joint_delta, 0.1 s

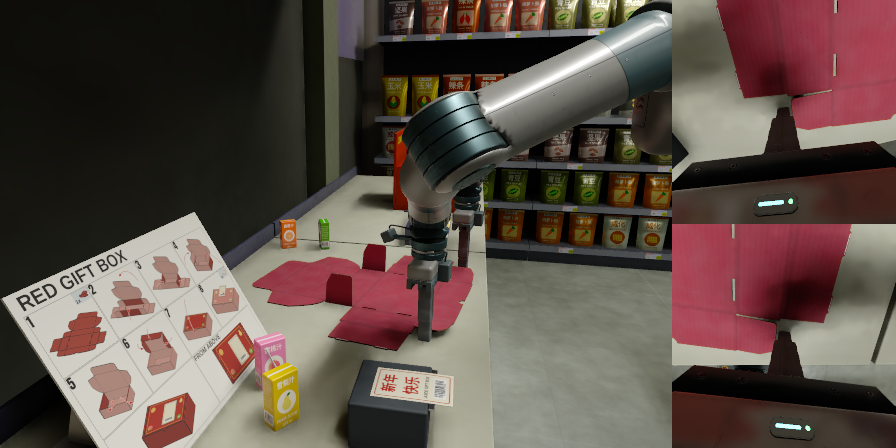R joints 67 39 -110 109 -121 65 -100, 472 -198 14, 0 0 -100, 0 -100 0, 0. L joints 66 42 -109 110 59 -65 77, 471 219 13, 0 0 -100, 0 -100 0, 0. Torso joints 882. Base. Camera 258 1132 499, 39 -88 -27, -91 -40 -1

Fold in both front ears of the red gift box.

R500497500499499500502500 L500498501500499499502500 B500500500
